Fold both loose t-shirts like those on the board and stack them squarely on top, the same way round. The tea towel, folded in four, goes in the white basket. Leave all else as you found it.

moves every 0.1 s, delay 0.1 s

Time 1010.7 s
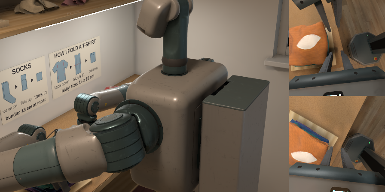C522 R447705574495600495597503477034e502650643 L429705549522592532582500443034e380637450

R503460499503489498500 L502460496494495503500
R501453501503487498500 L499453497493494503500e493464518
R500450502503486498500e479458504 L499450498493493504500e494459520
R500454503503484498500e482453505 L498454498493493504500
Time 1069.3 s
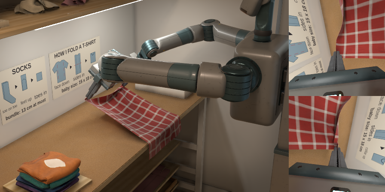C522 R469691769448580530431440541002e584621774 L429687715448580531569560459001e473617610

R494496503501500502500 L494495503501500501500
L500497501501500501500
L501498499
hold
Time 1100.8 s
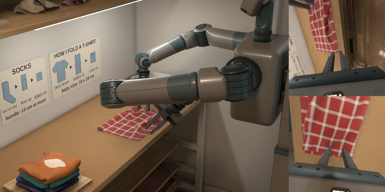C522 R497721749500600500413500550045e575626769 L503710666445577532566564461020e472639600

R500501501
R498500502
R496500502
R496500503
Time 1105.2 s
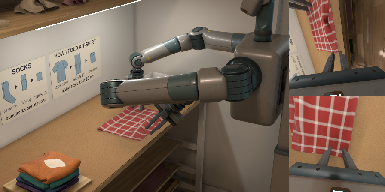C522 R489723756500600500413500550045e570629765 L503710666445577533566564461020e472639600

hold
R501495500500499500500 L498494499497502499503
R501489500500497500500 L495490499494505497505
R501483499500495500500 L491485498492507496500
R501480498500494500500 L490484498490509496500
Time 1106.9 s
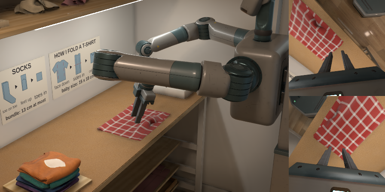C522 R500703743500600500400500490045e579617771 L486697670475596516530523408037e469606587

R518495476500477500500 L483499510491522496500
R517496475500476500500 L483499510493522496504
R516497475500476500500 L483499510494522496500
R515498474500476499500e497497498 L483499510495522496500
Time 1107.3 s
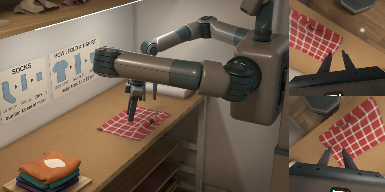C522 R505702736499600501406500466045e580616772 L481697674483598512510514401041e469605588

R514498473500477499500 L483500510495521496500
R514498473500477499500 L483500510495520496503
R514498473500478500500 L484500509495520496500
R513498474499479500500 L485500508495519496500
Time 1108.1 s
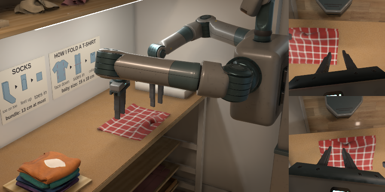C522 R514701718500600501436500423045e578615771 L469698681497600504463502407047e470609596

R509499480500485500500 L489500505497513498500
R508499482500487500500 L491499505498511499500
R505499488 L494500503499508499500
hold
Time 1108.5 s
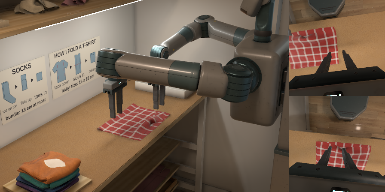C522 R516702712499600500449500414045e576615769 L465698682500600501451501413047e471609599

hold
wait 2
R502499499
R502499498 B502499500
R503499496 B503498500
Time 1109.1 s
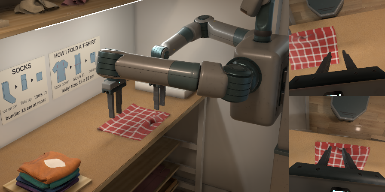C522 R517701712500600500449500414045e576615770 L465698683500600501450501414047e471610600

R503500494 B505497500
R505500492 B507496500
R506499489 B509495500
R507499488 B510494500
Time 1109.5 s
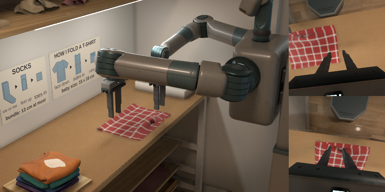C522 R516701712499600500449500414045e574615772 L464698685500600501450501414047e469610602

R507499486e494498496 B510493500
R508499485e493496495 B512492500
R509499484e492498494 B513492500
R510499483 B514492501
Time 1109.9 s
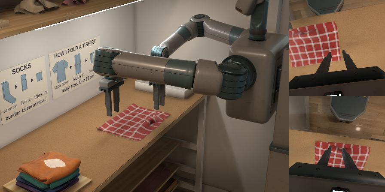C522 R516701712499600500449500414045e569614775 L461698690500600501450501414047e466610607

R510500482 B514491501
R510499481 B514491500
R510499482 B514491500
R510499482 B514491500
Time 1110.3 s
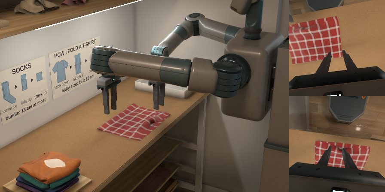C522 R516702713499600500449500414045e564614780 L458699696500600501450501414047e463610613

R510499482 B514491500
R510499483 B514492500
R510499484 B513492500
R508499484 B512493500
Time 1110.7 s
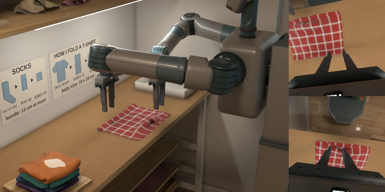C522 R516701713499600500449500414045e558614784 L455698701500600501450501414047e460610619

R508499485 B510493500
R507499487 B509494500
R506499489 B508495501
R505499491 B507496501
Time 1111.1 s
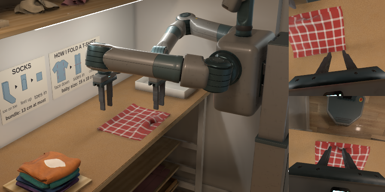C522 R516701713500600500449500414045e554614785 L453699705500600501450501414047e458610622

R504500493 B505497500
R503499495
hold
hold
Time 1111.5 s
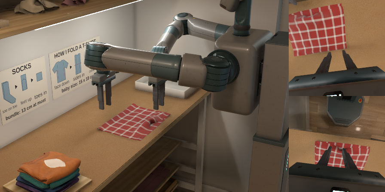C522 R516702712500600500450500414045e551615786 L451699707500600501450501413047e457610624

hold
hold
hold
hold
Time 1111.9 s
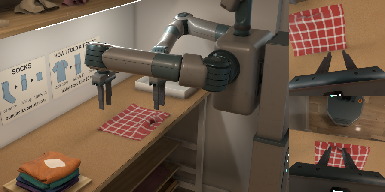C522 R516701712500600500450500414045e551615786 L451698707500600501450501413047e457610624

hold
R495501499500500500497 L502499505
R487504499500500500496 L504500510499500499500
R481507499 L505501517499500498500
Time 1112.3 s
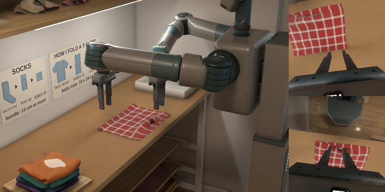C522 R515702712500600500450500414041e551615786 L451698708500600501450501413047e458610626

R478509498 L506502520498500498500
R479512498 L507503523498500498500
R480514497500500500495 L509504523498500498500
R484516497 L510506523499500498500
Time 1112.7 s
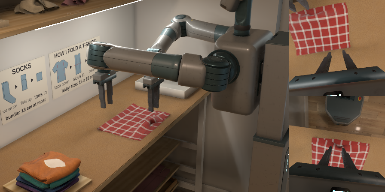C522 R509705711500600500450500414041e548617783 L453699714503600499450500413047e459612632

R488517497 L512508522499500498500
R494519497 L512509522499500498500
R499520497 L512510520
R502521496 L511511519
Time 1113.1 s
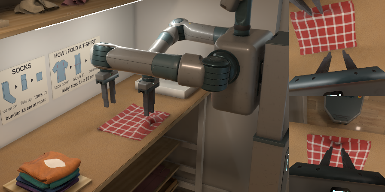C522 R504712711501600500450500414036e545623781 L457703723506600497450500413047e463616643

R504521495 L511513516
R506520495 L509512514
R506517495 L508511511
R505511497
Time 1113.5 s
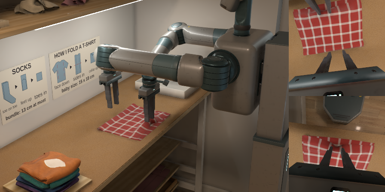C522 R505719709500600500449500414036e545628780 L460707729506600496450500413047e466619649

R503504498 L504503503
hold
L501499499
hold
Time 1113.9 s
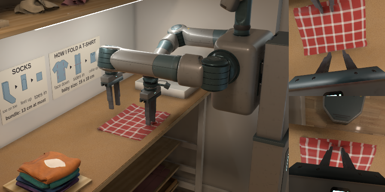C522 R506721709500600500450500414036e545629780 L461708730506600497450500413047e466620650

R500498499
R500493499 L501501500
R501488499500500500504 L502502501501500501500
R502486498 L504505501501500502500
R504488496500499501504 L506507501501501503500
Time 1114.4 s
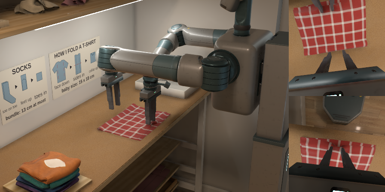C522 R506719709500600500450500414039e545628780 L461709730506600497450500413047e466620650

R510492491e497493497 L507509501502501503500
R516495487501500501500e496497496 L509510501502500503500
R518500486501500501500e495499495 L508511500
R516504487501500502500e496506495 L507512499501500502500
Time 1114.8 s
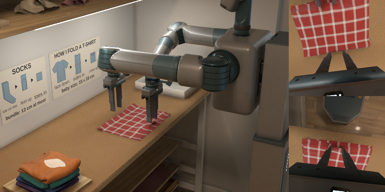C522 R509716706499600500450500413043e544625779 L463712731502600499450500414047e466621650

R512510491 L505513499501500502500
R508512494 L504512499
R505510496 L502508499501500501500
hold
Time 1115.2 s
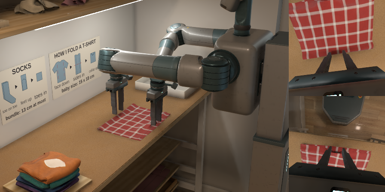C522 R513719703497600501450500413043e543628778 L465717731500600500450500414047e466623650

hold
L501499499
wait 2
R501499500
hold
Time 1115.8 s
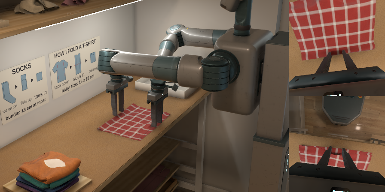C522 R513720703497600501450500413043e543629778 L465718731500600500450500414047e466624650

R501499500501500501500
R501500500
hold
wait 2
L501500499
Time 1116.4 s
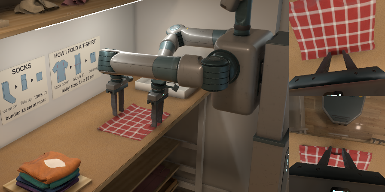C522 R513720703497600502450500413043e543629778 L465718731500600500450500414047e466624650

R501501500 L501504499
R500503500 L501508499
R500505500 L501512499
R500506499 L500512499
R501505499 L500510499
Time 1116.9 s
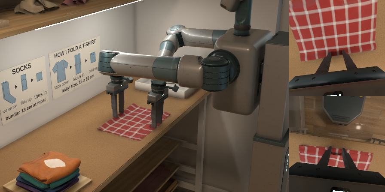C522 R513722703497600502450500413043e543630778 L465721731500600500450500414047e466626650

R501504499 L501507499
R501503499 L501504499
R501503499 L501503499
L501503499
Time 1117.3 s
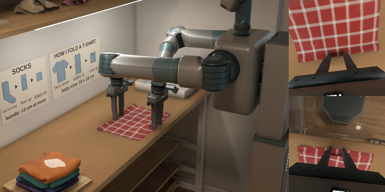C522 R513723703497600502450500413043e543631778 L465723731500600500450500414047e466627650

hold
hold
R501502499500500499495 L501503499500500500496
hold
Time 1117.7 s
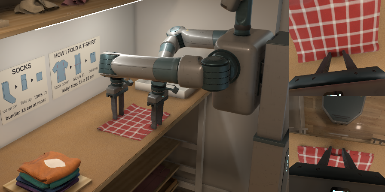C522 R513723703497600502450500413040e543631778 L465723731500600500450500414045e466627650

L501502499
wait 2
R501501500500500500500
R501501500500500500497 L501502499500500500495
R501501500500500500497
R501502500500500500497
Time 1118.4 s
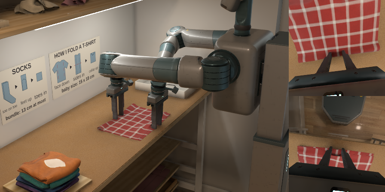C522 R513723703497600502450500413037e543631778 L465723731500600500450500414040e466627650

hold
hold
hold
R501501500500500500495 L501502499500500500495
hold
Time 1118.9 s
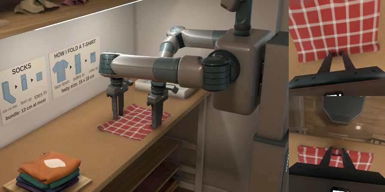C522 R513723703497600502450500413033e543631778 L465723731500600500450500414038e466627650

hold
R501502499
hold
hold
R501502499500500500495 L501502499500500500495
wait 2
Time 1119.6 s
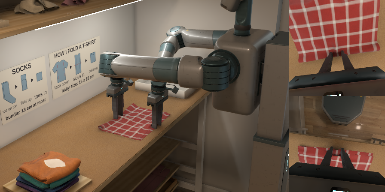C522 R513723703497600502450500413028e543631778 L465723731500600500450500414031e466627650

R501501500
hold
R501502500 L501503498
R501502499500500500497 L501502498500500500496
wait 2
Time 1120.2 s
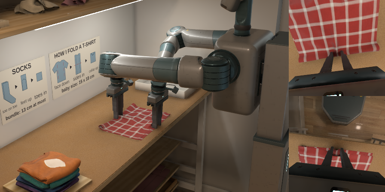C522 R513723703497600502450500414026e543631778 L465723731500600500450500414028e466627650

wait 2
R501501499
R501501499500500500494 L501502499500500500494
hold
R501502500
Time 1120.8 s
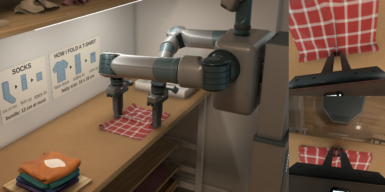C522 R513723703497600502450500414021e543631778 L465723731500600500450500414023e466627650

hold
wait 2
R501502500500500500497 L501502499500500500496
hold
L501503499
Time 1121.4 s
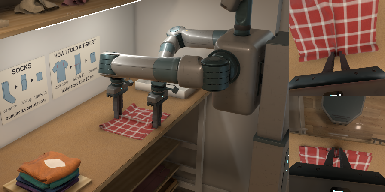C522 R513723703497600502450500414019e543631778 L465723731500600500450500414020e466627650

hold
L501502499
R501501499
R501502499500500499494 L501502499500500500494
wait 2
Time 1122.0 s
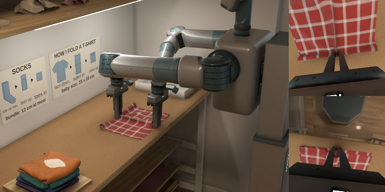C522 R513723703497600502450500414013e543631778 L465723731500600500450500414015e466627650

hold
R501501500
hold
R501502500500500500497 L501502499500500500496
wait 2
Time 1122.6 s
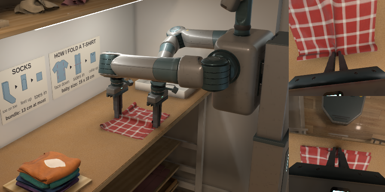C522 R513723703497600502450500414011e543631778 L465723731500600500450500413013e466627650

hold
R501501500
hold
R501502500500500500497 L501502499500500500495
R501502500500500500497
hold
R501501499
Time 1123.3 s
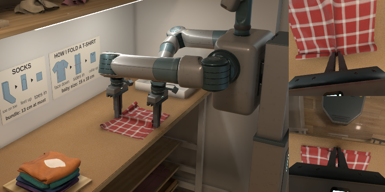C522 R513723703497600501450500414007e543631778 L465723731500600500450500413011e466627650

hold
R501502499
R501502499500500500497
hold
R501502499500500500504
R501501499
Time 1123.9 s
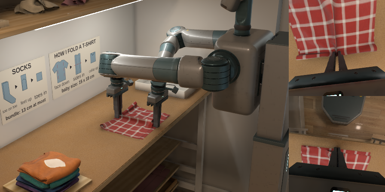C522 R513723703497600502450500414003e543631778 L465723731500600500450500413011e466627650

hold
R501502499
hold
hold
hold
R501501499
hold
R501502499
hold
hold
hold
R501501499
hold
hold
R501502499
hold
hold
hold
hold
R501501499
hold
hold
R501502499
hold
hold
hold
hold
R501501499
hold
hold
R501502499
hold
hold
hold
hold
R501501499
hold
hold
R501502499
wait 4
R501501499
hold
hold
R501502499
hold
R501502499500499500495 L501502499500501500495
hold
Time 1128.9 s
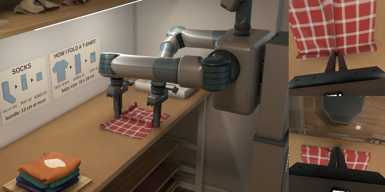C522 R513723703497600502450500414003e543631778 L465723731500600500450500413011e466627650

R501501499 L501502499500500500495
hold
R501502499
hold
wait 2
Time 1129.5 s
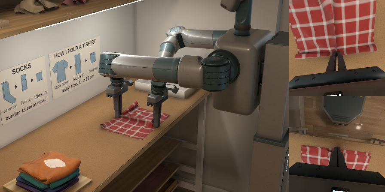C522 R513723703497600502450500413002e543631778 L465723731500600500450500413007e466627650

R501497499 L501498499
R501492499 L501493499
R501487499 L501487499
R501482499 L501482500
R501479499 L501479499
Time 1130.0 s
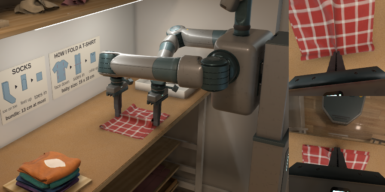C522 R513720703497600501450500413002e543629778 L465720731500600500450500414002e466625650

R500478499 L501477500
R500476499 L500476499
R501476499500501499500 L501475499
R501475500 L501475499500500499500
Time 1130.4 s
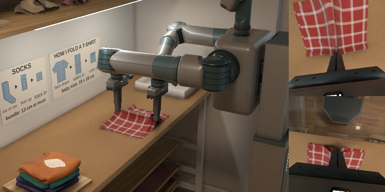C522 R513712703497600501450500413002e543623779 L465712731500600500450500414002e465621649

R501475500 L501475500
R501476499 L501476499
R501477499 L501477499
R500478499 L501477499
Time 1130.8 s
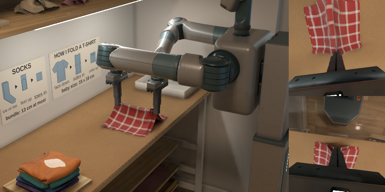C522 R513704703497600502449500414002e544618779 L465704731500600500450500414002e465616648

R500479499 L501479499
R500482500 L501482499
R501485499 L500485500
R501490499 L500490499
